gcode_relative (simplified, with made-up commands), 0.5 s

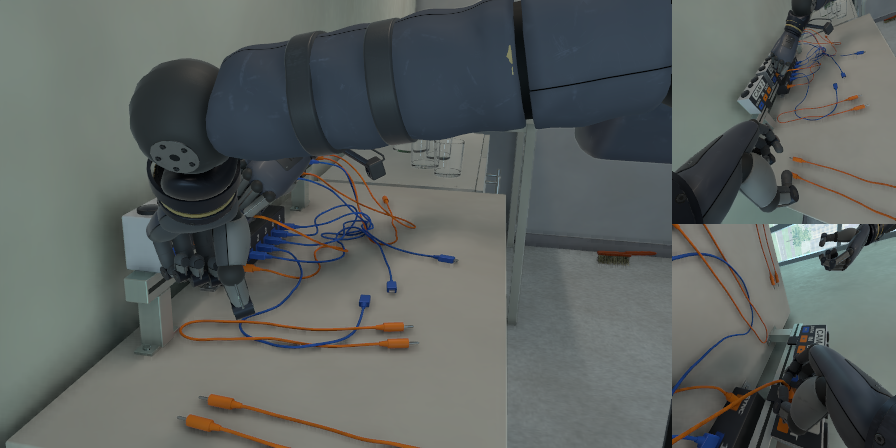R 577 128 107, 64 -2 -76, 2 100 0, 0, tips 19 37 105, 19 52 105, 7 45 63, -10 43 56, -22 42 51. L 436 454 143, -13 -12 -98, -61 79 -2, 16, tips 17 -25 106, 17 -68 107, 6 -44 74, -10 -40 66, -21 -39 60. Base. Camera 198 952 397, 26 -91 -31, -96 -28 1

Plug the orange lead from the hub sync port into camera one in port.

T1 G91 G1 X-11.9 Y3.1 Z-0.3 A0.1 B0.0 C0.4 S0.0
T2 G91 G1 X0.0 Y0.0 Z0.0 A0.0 B0.0 C0.0 S16.0
M100 (base) 0.4 0.0 0.0
